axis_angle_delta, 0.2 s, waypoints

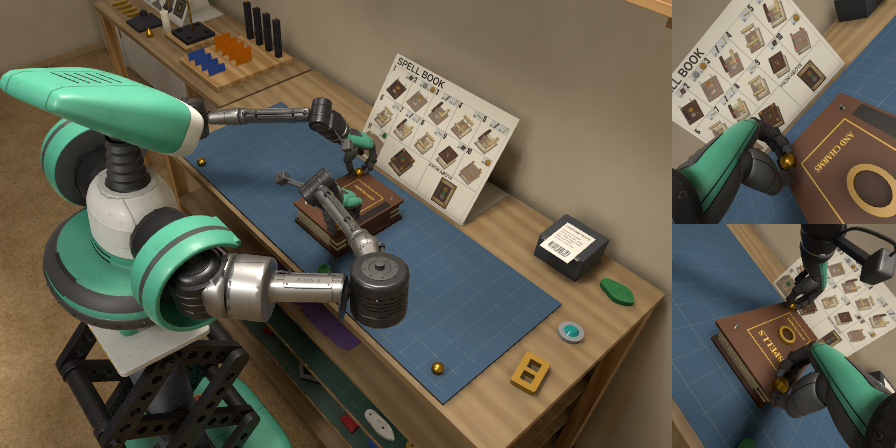R 454 -74 90, -2 -3 -100, 93 37 -3, 18, tips 15 31 124, 24 64 125, 6 65 125, -10 43 56, -22 42 51. L 631 50 90, 0 3 -100, -97 22 1, 18, tips 15 -30 124, 24 -63 125, 6 -63 125, -10 -43 56, -22 -42 51. Base. Camera -193 -859 1081, 46 56 -70, 77 -63 0

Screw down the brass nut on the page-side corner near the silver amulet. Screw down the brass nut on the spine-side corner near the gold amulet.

right position: 0.0 0.0 0.0; rotation: -0.01 -0.01 -1.00 26.0; gripper: 0.3; thumb: 0.1 0.9 -0.2; index: -0.1 -0.5 -0.1; middle: 0.1 -0.5 -0.1; ring: 0.0 0.0 0.0; little: 0.0 0.0 0.0
left position: 0.1 0.1 0.1; rotation: 0.00 0.00 -1.00 26.0; gripper: 0.4; thumb: 0.0 -1.0 -0.3; index: -0.2 0.4 -0.1; middle: -0.1 0.6 -0.2; ring: 0.0 -0.1 0.0; little: 0.0 0.0 0.0
base: 0.0 0.0 0.0
